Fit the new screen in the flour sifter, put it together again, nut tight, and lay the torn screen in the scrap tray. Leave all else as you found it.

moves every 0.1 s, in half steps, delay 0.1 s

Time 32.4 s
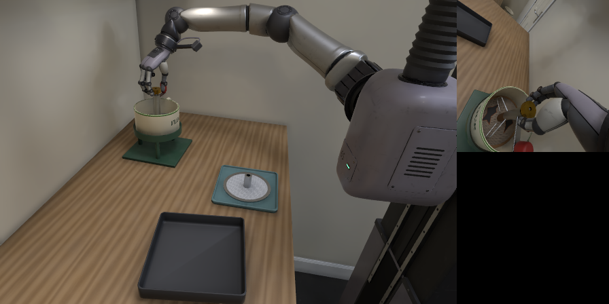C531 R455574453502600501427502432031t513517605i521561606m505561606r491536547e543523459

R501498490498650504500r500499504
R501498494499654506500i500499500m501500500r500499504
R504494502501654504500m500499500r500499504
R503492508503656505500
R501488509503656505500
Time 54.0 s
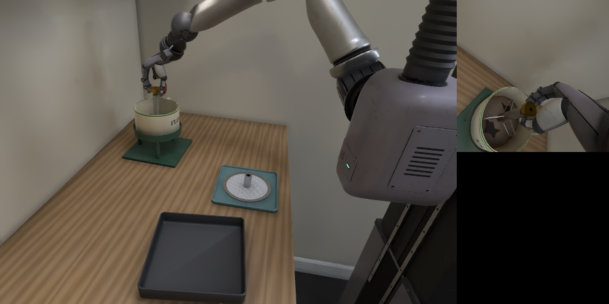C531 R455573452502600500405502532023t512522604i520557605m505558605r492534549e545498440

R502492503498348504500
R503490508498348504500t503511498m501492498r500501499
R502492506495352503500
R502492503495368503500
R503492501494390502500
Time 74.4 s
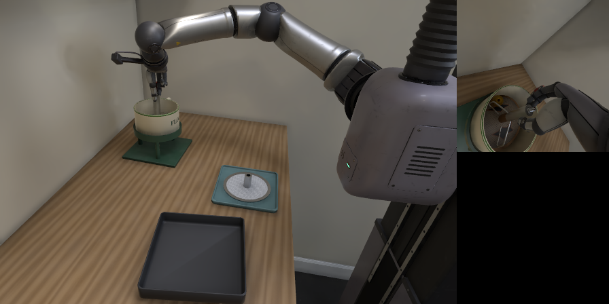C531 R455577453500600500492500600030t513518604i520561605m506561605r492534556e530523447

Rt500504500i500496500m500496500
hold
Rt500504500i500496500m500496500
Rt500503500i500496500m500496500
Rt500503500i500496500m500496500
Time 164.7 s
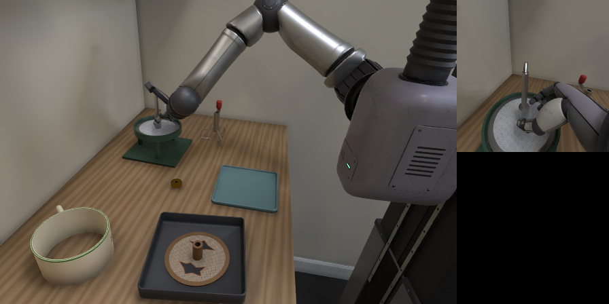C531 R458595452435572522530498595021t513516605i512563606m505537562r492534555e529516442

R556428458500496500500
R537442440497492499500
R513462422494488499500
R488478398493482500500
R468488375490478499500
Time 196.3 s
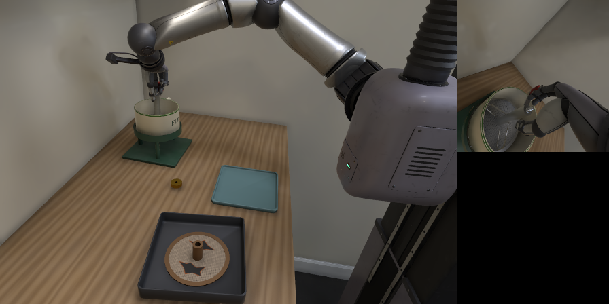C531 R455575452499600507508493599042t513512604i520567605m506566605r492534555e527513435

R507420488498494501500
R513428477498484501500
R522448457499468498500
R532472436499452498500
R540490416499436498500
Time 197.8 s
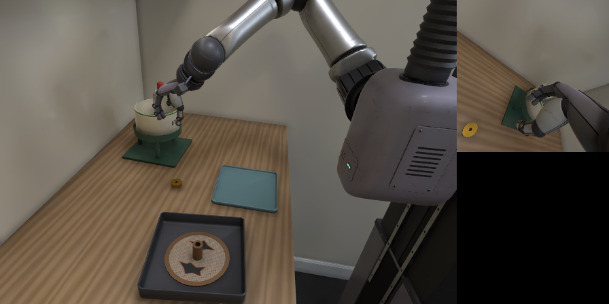C531 R472581417498600502412497547042t513512604i520567605m506566605r492534555e546504448

R529602442497424495500
R522606454498440497500
R517610467497458499500
R510602479497476499500
R507580488
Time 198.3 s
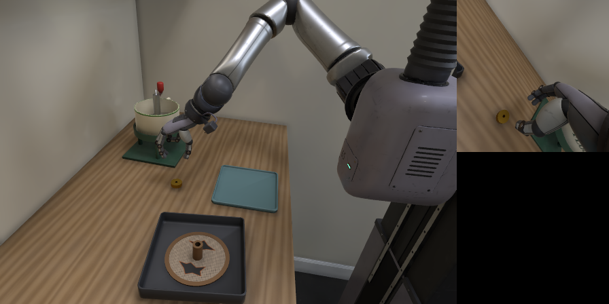C531 R476601408500600501400500505042t513512604i520567605m506566605r492534555e542512452

R503554493
R501532497500498500500
R501518497
hold
hold
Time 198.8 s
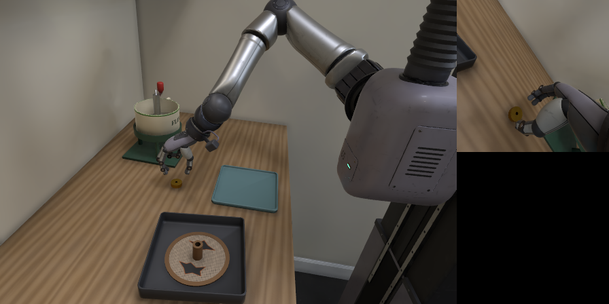C531 R477611407500600500400500502042t513512604i520567605m506566605r492534555e537519452

hold
R502500499
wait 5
R499500498
hold
hold
hold
hold
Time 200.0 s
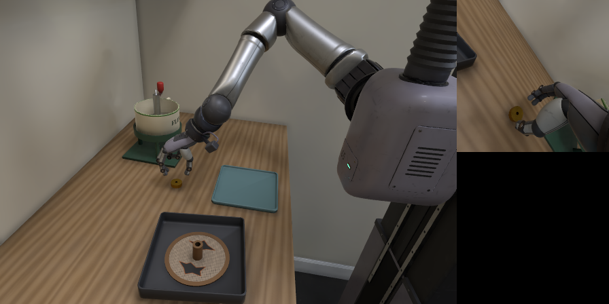C531 R476611407500600500400500502042t513512604i520567605m506566605r492534555e537520452

R502512499t500503500i499498500m500499500
R502526499t500508499i499496499m499497499r500500498e492526506
R502538499t500503500i500499500m500499500r499500500
R500544500t500499500r500500501
R500542500i500501501r500500501
R501538497
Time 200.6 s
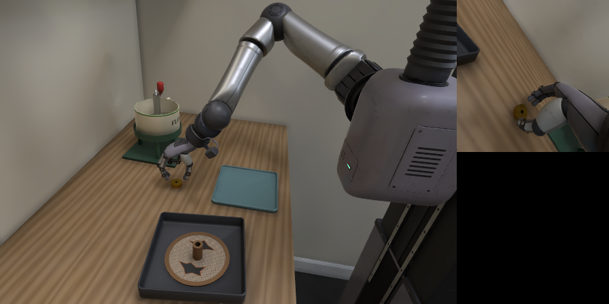C531 R476616407500600500400500502036t513516604i520565605m505565605r491534555e535524453

R501526497i500499500
hold
hold
hold
hold
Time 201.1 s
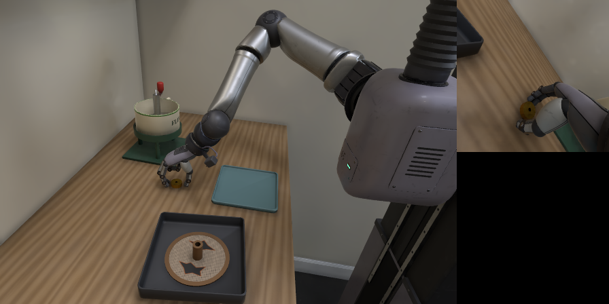C531 R476621407500600500400500502038t513514604i520564606m506565605r492534556e533527453

Rt500505500i500495500m500495500
hold
Ri500494500m500495500
Rt500504500i500494500m500495500
Ri500494500m500495500
Rt500503500i500499500m500495500
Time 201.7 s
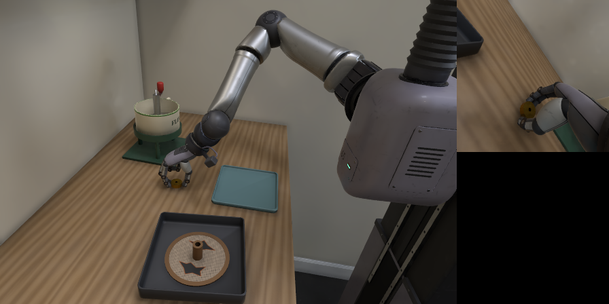C531 R476621407500600500400500502027t513519604i520558606m506559605r492534556e533527453

Rt500502500i500498499m500499500
Rt501507499i499496499m499499499r500500498
Rt501510497i499494498m499497498
Rt501510498r500500497
R502490499t501510498i499493499m500495499
R502474499r500500498
R502448499492494506500r500500498
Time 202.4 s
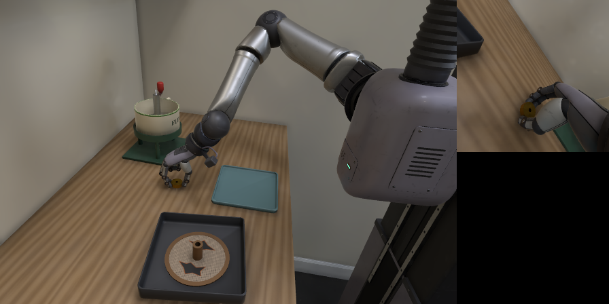C531 R476621407500600500400500502024t513520604i520556605m505557605r492534553e533527453

R502420503474486512500r500500498
R501394509462476518500
R499376520455468523500r500500498e615478568
R493366529459464525500e609456545
R486362540467462529500e590430512
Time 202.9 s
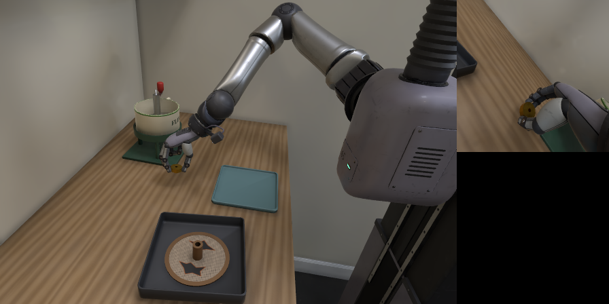C531 R476607408494599485401493493024t513520604i520556606m505556605r492534550e546522461

R477360552475460531500t500511498r500501498e564402474
R471360565484460534500e543394450
R469366573492458532500
R469374580498456530500
R465388585505454526500r500501499
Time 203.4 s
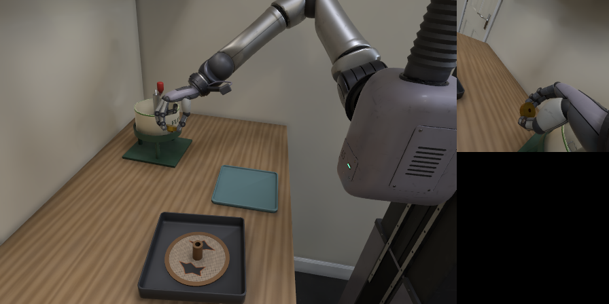C531 R471581418482592465409471470024t512520604i520555606m505557605r492535547e558506458

R461408590513454520500
R456430596520452513500
R452452601529452507500
R453470599537450502500
R454484590543446496500
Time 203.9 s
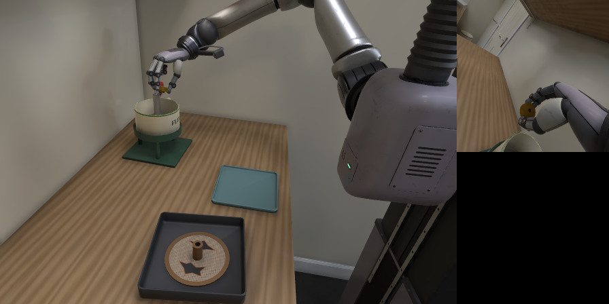C531 R463564436480592467427463442024t512520604i520555606m505557605r492536547e553502451

R460498574547446491500
R468510557548446485500
R479520538542454484500
R487526520533466485500
R494524506524478489500
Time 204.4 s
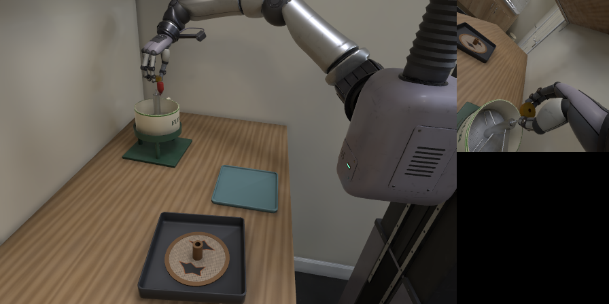C531 R456564451493599490452488413024t512520604i520555606m505557605r492536547e533514445

R498518501514486493500
R501510497t502511497
R502504499503496498500
hold
hold
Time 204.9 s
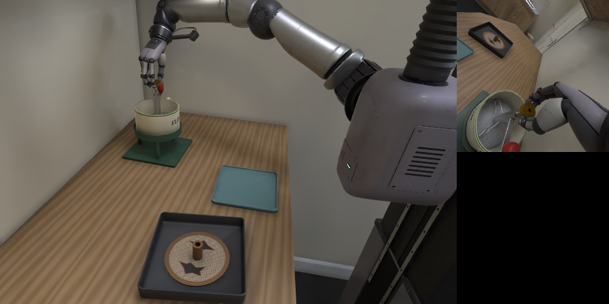C531 R455568453499600500461499408024t512520604i520555606m505557605r492536547e527521442

hold
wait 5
R502502496
R501508494
R501514494
R502518496
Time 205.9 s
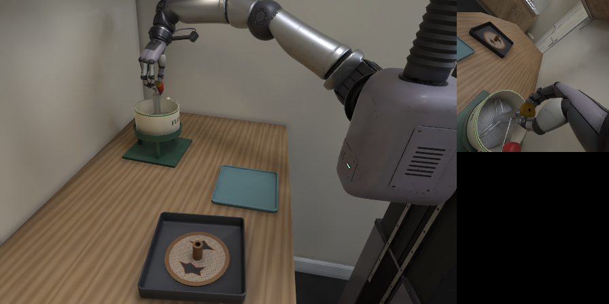C531 R455569453500600500461500408024t512520604i520556606m505557605r492536547e527521442

R502518496t502510498i499494498
R503518498
R503512498
hold
hold
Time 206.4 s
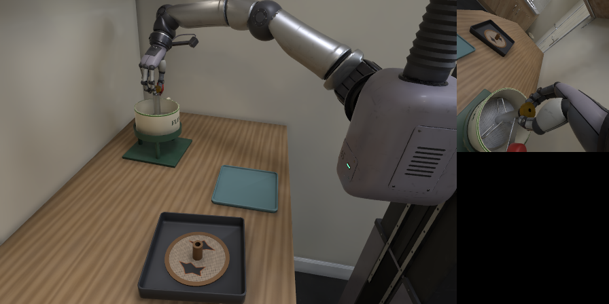C531 R455572453500600500461500408024t513520604i520556606m505557605r492536547e527521442

hold
R503498498
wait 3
Re507506514
Rt500510498e511510524
Re515516531
Re514518529
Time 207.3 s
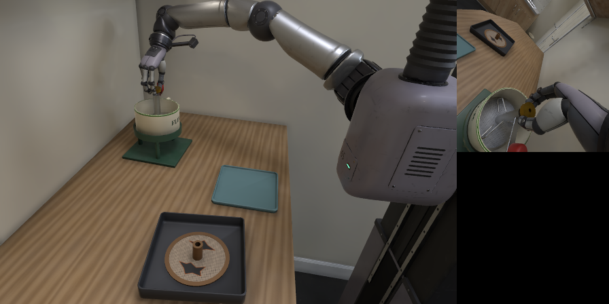C531 R455573453500600500461500408024t513520604i520555606m505556605r492536547e528522444

Re513520527
Re512520526
Re510524527
Re509526525
Re507526522
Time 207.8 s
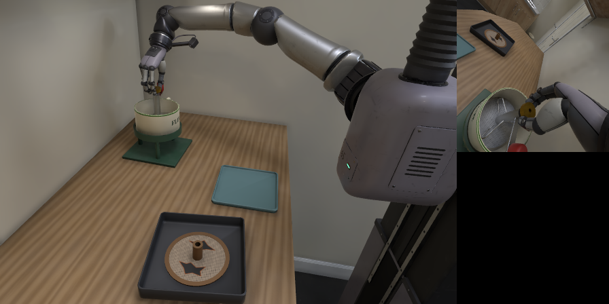C531 R455573452500600500461500408024t512520604i520555606m505556605r492536547e530525449

R502498499500510500500e517518525
R502498499500536500500e544496541
R502498499500568500500
R502498499501604502500
R502498499501630502500
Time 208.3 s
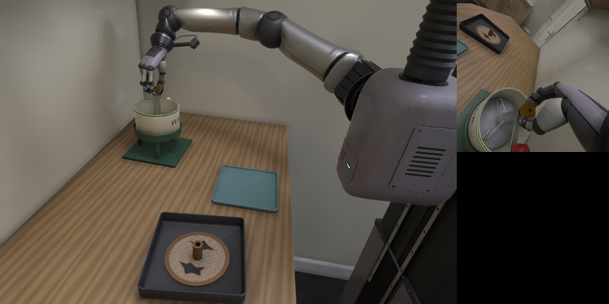C531 R455573453500600500449500414024t512520604i520555606m505557605r492536547e536527455

R502498499499646503500
R501500497499652503500
R503500498498654504500
R503500501498654504500e468356332
R506498506499656503500t504510498m500495498
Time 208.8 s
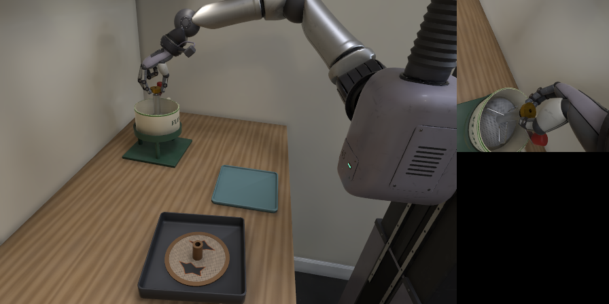C531 R455573452501600501401502487023t510520604i520555605m505557605r492536547e548509454

R507496507502658503500
R506496506502658503500t506509499
R505496504504658502500e413528318
R504496502504658502500
R504496499504658502500t500510498
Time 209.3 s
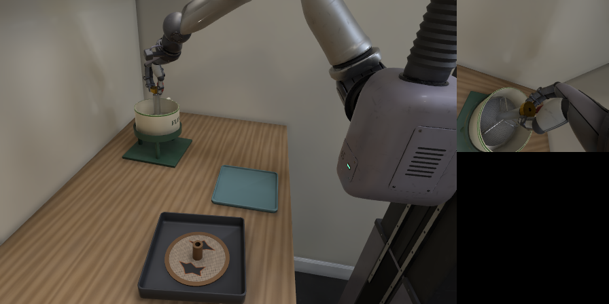C531 R455573453501600499437501578024t514520605i520556606m505556605r492536547e535495415

R503498498503656501500
R504498495501648502500t498511498m500499500
R504498495500628500500
R506498494500600500500
R507498496502562499500t503512497i499496499m500498499
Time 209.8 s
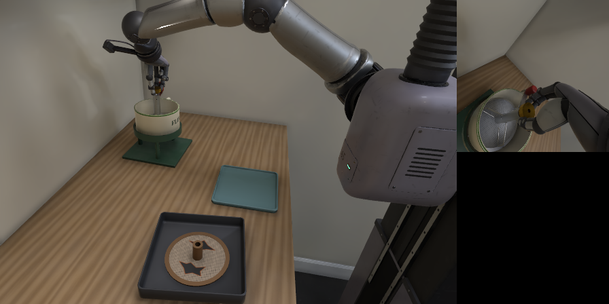C531 R455573453499600500531501595024t511519605i520554605m505555605r492536547e519513406

hold
hold
hold
hold
hold
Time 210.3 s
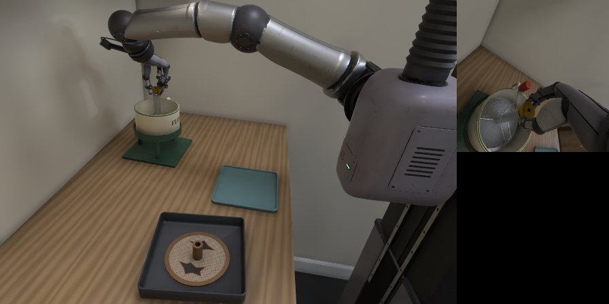C531 R456573453500600501556499583024t513519604i520555606m505555605r492536547e516522410

R503498498497498499500t501507499i500497499m500499500
R503498498497492499500t500501500i500499500m500499500
R503498498498468501500t500499500i500501500m500501500
R503498498500440500500t500498500i500503500m500503500
R503498498500404500500t500497500i500504500m500505500e549400462
R503498498500378500500t500497500i500505500m500505500
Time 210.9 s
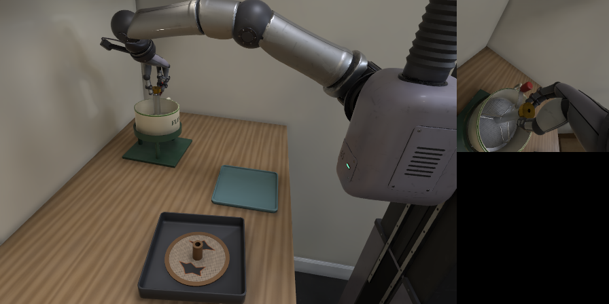C531 R456573453500600500546500589027t513517605i520557606m505556605r492536547e517518408

R502496496500358500500t500497500m500503500
R504496495500350500500t500500499i500504500m500502500r500499503
R503498493501346502500t500501500i500502500r500498505
R502498492501346502500t500502500m500501500r500498505e588434622
R500498493501346502500r500499505
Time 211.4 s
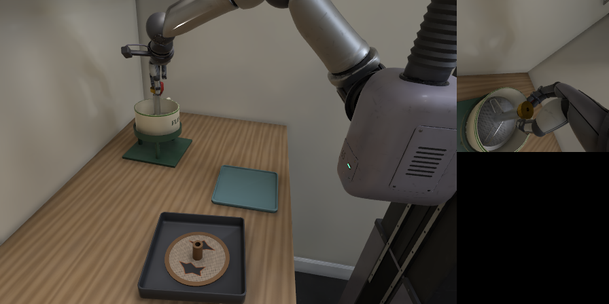C531 R456573454501600500461501592035t513515604i520563606m505561605r492535549e530498408

R499498491498344501500r500500504
R497498492499344503500
R497496495499346503500
R497492502499346506500r500500501
R501490509498348504500
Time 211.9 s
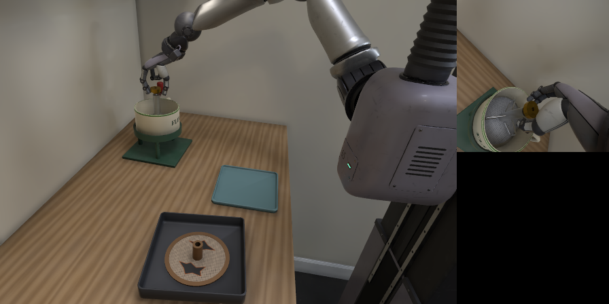C531 R456574451502600500401502514034t513516605i520563606m505563605r492534555e547501445

R504492514498348504500
R506494513497350502500
R504498507497366502500
R503498498495388503500
R504500495497426502500
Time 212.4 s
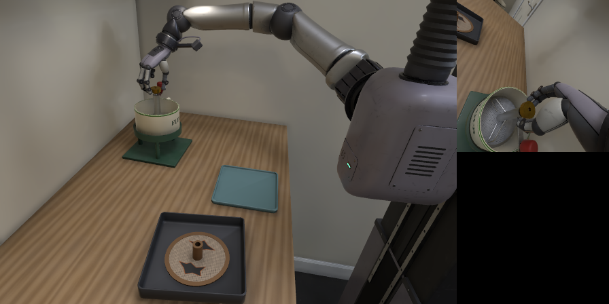C531 R455572453501600502433502425034t513516605i520563606m505562605r492534555e541524458

R504500495497458502500
hold
R503498498
hold
hold
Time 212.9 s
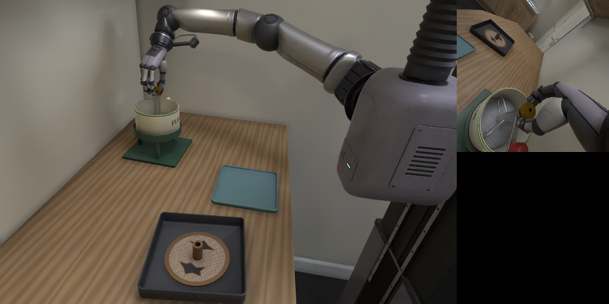C531 R456573453500600500461499408034t513516605i520563606m505562605r492534555e532530453

R501498497502502499500t500505500i500495500m500497501
R502498499502504499500i500494500m500496501
R502498499502506499500t499505500i500494500m500495500
R502498499500508500500t499505500i500493500m500494500
R503498498500510500500t500501499i500498499m500499499
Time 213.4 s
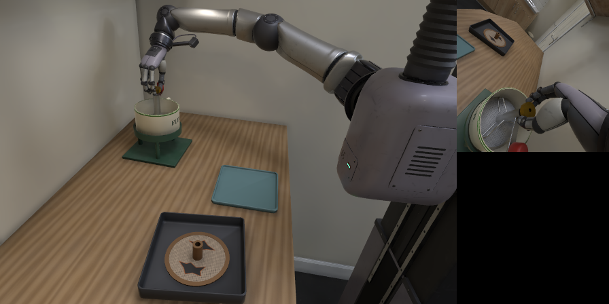C531 R455573453500600500460500409026t513520605i520558606m505559606r492534555e532529453

R502498499501514502500t501506499i499496499m500497499r500500499
R502498499501532502500t501511497i499495498m500495498r500500498
R502498499501556502500t501514497i499493498m500493498
R502498499500588500500t501513497r500500498
R502498499500614500500i499492498m500493498r500500498
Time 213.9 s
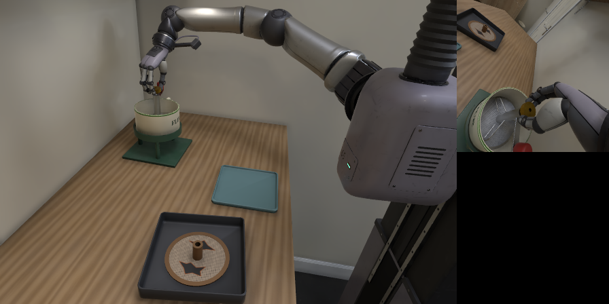C531 R455573453500600501443501418023t513522604i520556605m505558605r492534554e537527456

R502498499500630500500r500500498e578428516
R502498496499638503500r500500498
R502500496499640503500r500500498
R503500498501640504500
R503498501501642504500t503513497r500500498
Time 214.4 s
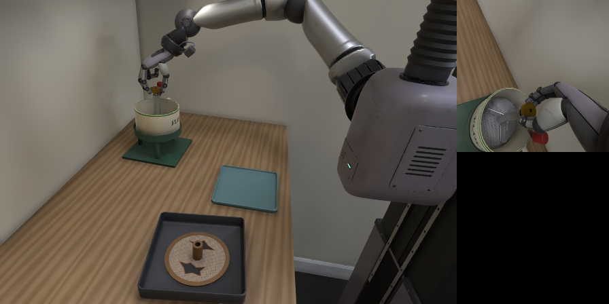C531 R455573452502600501401502489023t511521604i521556605m506558605r492534550e549512457

R504496502501642504500
R503496505502644503500
R505496504502644503500t505512497m499492497r500501498
R504496502504644502500
R503498501503644501500e419556381
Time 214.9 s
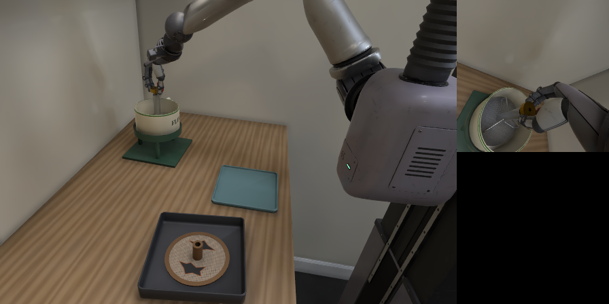C531 R455573453501600499432501573023t515522605i521557605m505557605r492534548e538494422

R502498499503642501500t499513496i498492498m500494498r500501499
R502498496503638501500
R502498496503622501500
R503498493502600499500t499515496i499495498m500497499r500501500
R504498495500566500500
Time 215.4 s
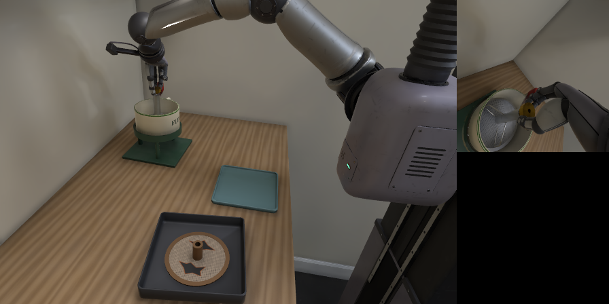C531 R455573453500600500515500599023t514520604i520555605m505556605r492536547e523507406

hold
R505498497500516500500
hold
hold
hold
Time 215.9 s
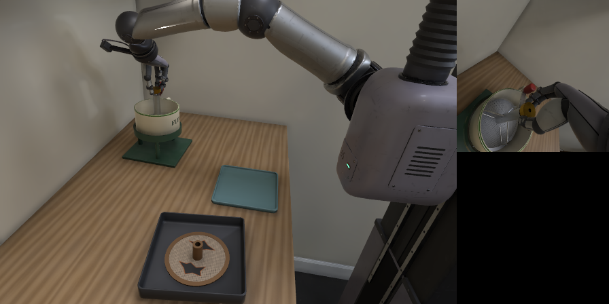C531 R455573453499600501536500593023t513520604i520555605m505557605r492536547e519514407

R505498497499498498500t501511498i499496499
R505498497499492498500t500504500i500499500m500499500
R503498498499470498500t500499500i500501500m500501500
R503498498500444500500t500498500i500502500m500502500
R503498498500410500500t500497500i500503500m500504500e549424491
R502498496500384500500t499497500i500504500m500504500
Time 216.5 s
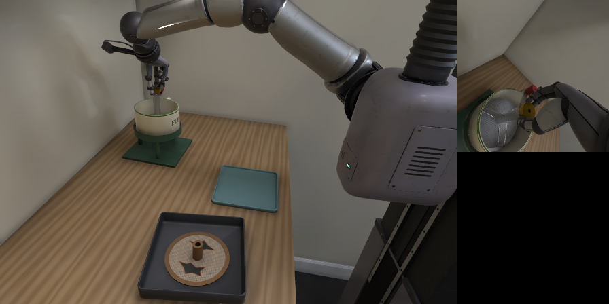C531 R455573453500600500521500598028t514517605i521557605m505558605r492536547e520512406

R504498495500368500500
R503498493500360500500
R503498493500356500500t500500499i500501500m500501500r500499502
R500498493500356500500t500501500i500501500r500499504e584462648
R500498493500356500500i500502500r500499504
